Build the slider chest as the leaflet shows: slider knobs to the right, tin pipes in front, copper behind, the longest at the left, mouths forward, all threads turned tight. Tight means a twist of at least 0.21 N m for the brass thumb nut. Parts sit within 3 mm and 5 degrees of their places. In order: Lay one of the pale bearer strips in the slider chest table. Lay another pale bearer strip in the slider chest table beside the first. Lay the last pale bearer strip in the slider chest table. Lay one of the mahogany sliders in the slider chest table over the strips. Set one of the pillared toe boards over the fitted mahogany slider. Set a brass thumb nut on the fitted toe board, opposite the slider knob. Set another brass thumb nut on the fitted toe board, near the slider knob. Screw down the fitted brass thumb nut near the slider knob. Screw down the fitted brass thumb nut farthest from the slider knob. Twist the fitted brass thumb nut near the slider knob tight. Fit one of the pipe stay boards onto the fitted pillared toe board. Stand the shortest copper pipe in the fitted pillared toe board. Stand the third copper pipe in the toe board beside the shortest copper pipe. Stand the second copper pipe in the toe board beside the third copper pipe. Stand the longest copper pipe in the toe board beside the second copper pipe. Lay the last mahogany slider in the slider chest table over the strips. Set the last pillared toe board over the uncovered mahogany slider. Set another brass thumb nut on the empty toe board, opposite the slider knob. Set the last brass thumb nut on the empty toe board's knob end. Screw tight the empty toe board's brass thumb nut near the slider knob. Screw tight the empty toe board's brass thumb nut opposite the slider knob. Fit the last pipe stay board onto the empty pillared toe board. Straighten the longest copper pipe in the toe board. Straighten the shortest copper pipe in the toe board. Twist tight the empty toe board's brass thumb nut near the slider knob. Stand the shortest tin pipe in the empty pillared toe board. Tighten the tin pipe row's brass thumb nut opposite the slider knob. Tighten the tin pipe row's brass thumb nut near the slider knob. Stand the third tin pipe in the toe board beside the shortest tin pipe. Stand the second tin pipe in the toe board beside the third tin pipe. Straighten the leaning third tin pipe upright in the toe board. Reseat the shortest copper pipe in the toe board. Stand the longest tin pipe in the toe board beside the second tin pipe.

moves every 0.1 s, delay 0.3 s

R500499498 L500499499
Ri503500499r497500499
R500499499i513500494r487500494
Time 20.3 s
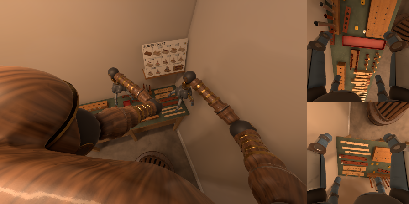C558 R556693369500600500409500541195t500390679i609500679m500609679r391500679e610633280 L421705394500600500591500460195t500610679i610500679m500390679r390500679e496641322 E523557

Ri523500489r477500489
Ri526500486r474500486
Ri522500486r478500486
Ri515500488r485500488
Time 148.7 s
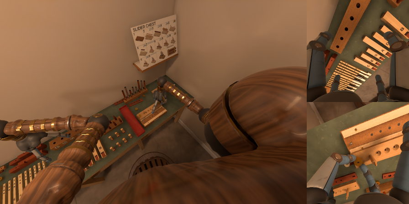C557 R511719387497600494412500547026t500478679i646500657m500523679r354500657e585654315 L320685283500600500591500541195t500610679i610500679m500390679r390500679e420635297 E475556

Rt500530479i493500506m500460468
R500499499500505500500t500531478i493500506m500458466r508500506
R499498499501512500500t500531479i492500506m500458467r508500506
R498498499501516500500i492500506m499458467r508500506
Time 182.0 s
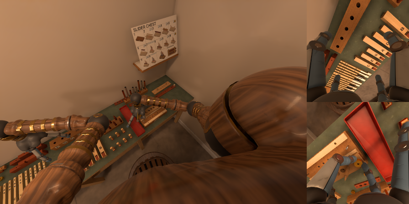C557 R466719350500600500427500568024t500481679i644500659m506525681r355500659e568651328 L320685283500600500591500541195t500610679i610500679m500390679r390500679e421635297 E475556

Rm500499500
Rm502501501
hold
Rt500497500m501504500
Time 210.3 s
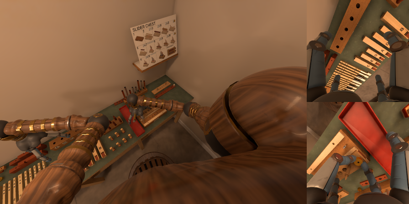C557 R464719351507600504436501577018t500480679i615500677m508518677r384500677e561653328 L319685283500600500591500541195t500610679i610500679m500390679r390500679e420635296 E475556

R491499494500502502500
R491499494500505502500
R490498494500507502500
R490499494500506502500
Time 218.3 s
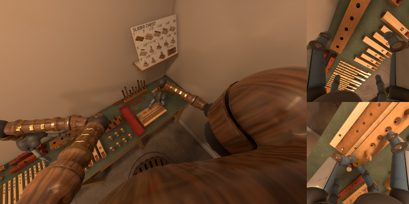C557 R510719386495600496444501583018t500479678i616500677m494517677r385500677e592647320 L319685283500600500591500541195t500610679i610500679m500390679r390500679e420635296 E475556

R495499499500508501500
R495499499500503500500
hold
hold
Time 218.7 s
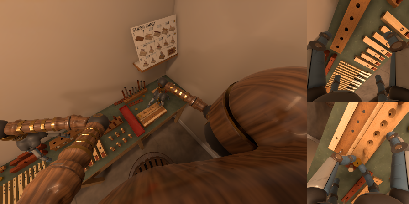C557 R510720386494600497460500592019t500479678i616500677m499517677r385500677e591649317 L319685283500600500591500541195t500610679i610500679m500390679r390500679e420635297 E475556

R495499499501507501500
R495499499501512501500
R495498499501514501500t500531479m500461469
R494499500500514501500
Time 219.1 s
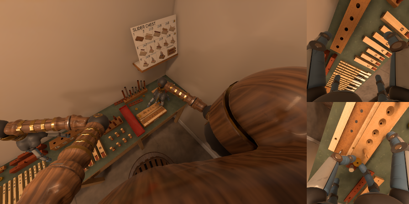C557 R511720387495600497462501592019t500479678i616500677m499517677r385500677e591649318 L319685283500600500591500541195t500610679i610500679m500390679r390500679e420635297 E475556

R493499500500509501500m495461469
Rm496461469
hold
hold
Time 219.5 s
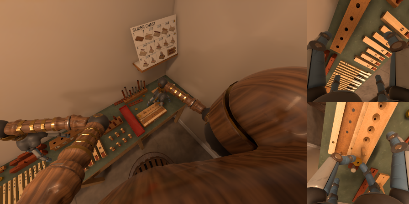C557 R511720387494600498477501597019t500479678i616500677m503517677r385500677e589652315 L319685284500600500591500541195t500610679i610500679m500390679r390500679e420635297 E475556

R493498499501507501500
R492498500501512501500
R492499500501509502500
hold
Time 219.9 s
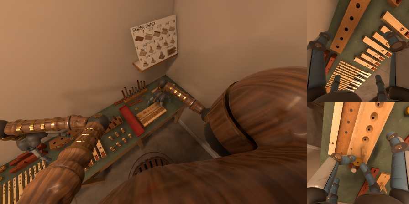C557 R511720387495600498482501598019t500479678i616500677m504517677r385500677e588652315 L319685284500600500591500541195t500610679i610500679m500390679r390500679e419635297 E475556

hold
R492498500501507501500e496501501
R492498501501513501500
R492499501502515501500
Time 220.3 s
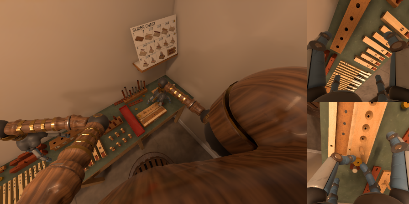C557 R511720387494600498492501600019t500479678i616500677m504517677r385500677e587654313 L319685284500600500591500541195t500610679i610500679m500390679r390500679e419635297 E475556

R492498501502514501500
R492498502501510501500
R500499502m496465472
Rt500523484m496484487
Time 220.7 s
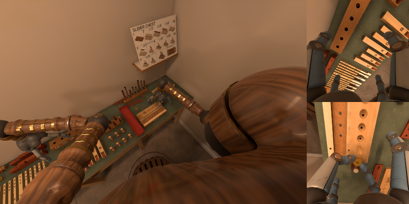C557 R511720387494600499505501600019t500478678i616500677m504517677r385500677e585656311 L319685284500600500591500541195t500610679i610500679m500390679r390500679e419635297 E475556

hold
R506500502501500500500t500494504i530500481m496518513r469500481
R506500502t500500503m496516513
R506497501t500503503m496515513
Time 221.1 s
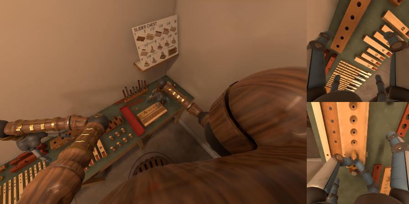C557 R509719387493600500514501599000t500487675i616500677m504499666r385500677e585657310 L320685284500600500591500541195t500610679i610500679m500390679r390500679e421635297 E475556

R504491501m496513511
R503484500500499500500m495510509
R505478499500496500500m497504505e507493508
R506478497500495500500m499497501e509492508
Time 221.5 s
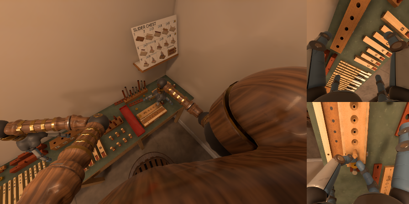C557 R509719387493600501514500599000t500483680i643500660m505501670r356500660e585657310 L320685284500600500591500541195t500610679i610500679m500390679r390500679e421635297 E475556

R504486497m500495500
Rt500509495i499500501m500489493r501500501
Rt500521487i495500504m500473480r505500504
Rt500531478i493500506m500461465r507500506
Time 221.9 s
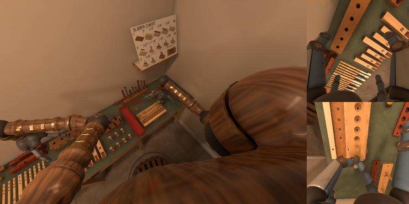C557 R510711386493600501510500599003t500488679i645500658m500511679r354500658e587655311 L320685283500600500591500541195t500610679i610500679m500390679r390500679e420635296 E475556

Rt500530477i492500506m500460464r508500506
Rt500498497i505500495m500490493r495500495
Rt500489500i492500505m500483489r508500505
Rt500489500i483500511r517500511
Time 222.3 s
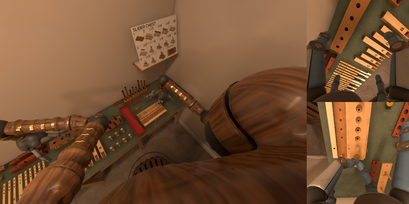C557 R510709386493600500509500600000t500493677i642500661m500506677r358500661e588655312 L320685283500600500591500541195t500610679i610500679m500390679r390500679e420635297 E475556

Rt500487500i483500512m500484488r517500512
Rt500485502i482500510m500484488r518500510
Ri481500509m500487489r519500509
Rt500493501i481500508m500491490r519500508
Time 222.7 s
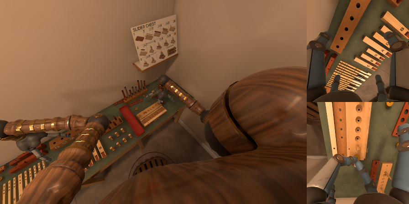C557 R510709386493600500509500600000t500483677i634500666m500498673r366500666e587655312 L320685283500600500591500541195t500610679i610500679m500390679r390500679e420635297 E475556

Ri481500507r519500507
Ri480500506m500497495r520500506
Ri480500505m500497494r520500505
Rt500503498i480500504m500497494r520500504
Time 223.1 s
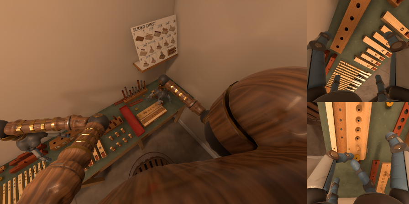C557 R510709386493600500509500600000t500468679i611500679m500482659r389500679e588655312 L320685283500600500591500541195t500610679i610500679m500390679r390500679e420635297 E475556

Rt500505496i480500503m500497494r520500503
Rt500505496i480500502m500498494r520500502
Rt500504496i484500500m500498494r517500500
Rt500502498i489500499m500498494r512500499
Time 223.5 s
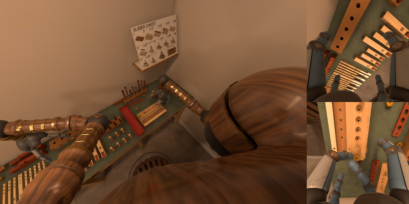C557 R510709386493600500509500600000t500468678i588500685m500478652r412500685e587655312 L320685283500600500591500541195t500610679i610500679m500390679r390500679e420635297 E475556

R501499499t500494504i492500499m500498494r509500499
Ri492500498m500498493r508500498
Ri493500498m500498494r507500498
Ri494500498m500499494r506500498
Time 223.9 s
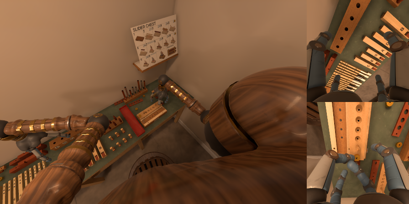C557 R510709386493600500509500600000t500473674i567500687m500476645r433500686e587655312 L320685283500600500591500541195t500610679i610500679m500390679r390500679e420635297 E475556

Ri494500498m500499494r506500498
Rt500510500i494500497m500499494r506500497
Rt500514500i494500497m500499494r506500497
Rt500519495i494500497m500500494r505500497
